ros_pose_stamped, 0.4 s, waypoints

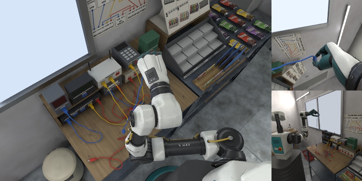R 354 -371 1444, -13 -89 -44, 64 -42 64, 4, tips 15 34 124, 15 60 126, 7 45 63, -10 43 56, -22 42 51. Base. Camera 384 69 1967, 1 -51 -86, -99 -11 5
pose: {position: {x: 0.3540, y: -0.3715, z: 1.4441}, orientation: {x: 0.808, y: 0.261, z: -0.234, w: 0.473}}
gripper: {position: 0.0040}
thumb: {thumb_x: 0.0146, thumb_y: 0.0337, thumb_z: 0.1242}
index: {index_x: 0.0154, index_y: 0.0604, index_z: 0.1261}
middle: {middle_x: 0.0065, middle_y: 0.0450, middle_z: 0.0626}
ring: {ring_x: -0.0103, ring_y: 0.0432, ring_z: 0.0559}
little: {little_x: -0.0221, little_y: 0.0421, little_z: 0.0510}
base: {forward: 0.0000, left: 0.0000, turn_left: 0.000}

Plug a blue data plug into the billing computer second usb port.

pose: {position: {x: 0.3527, y: -0.3724, z: 1.4442}, orientation: {x: 0.808, y: 0.261, z: -0.234, w: 0.473}}
gripper: {position: 0.0000}
thumb: {thumb_x: 0.0164, thumb_y: 0.0467, thumb_z: 0.1202}
index: {index_x: 0.0174, index_y: 0.0470, index_z: 0.1218}
middle: {middle_x: 0.0065, middle_y: 0.0450, middle_z: 0.0627}
ring: {ring_x: -0.0108, ring_y: 0.0436, ring_z: 0.0553}
little: {little_x: -0.0214, little_y: 0.0413, little_z: 0.0513}
base: {forward: 0.0002, left: 0.0003, turn_left: 0.000}
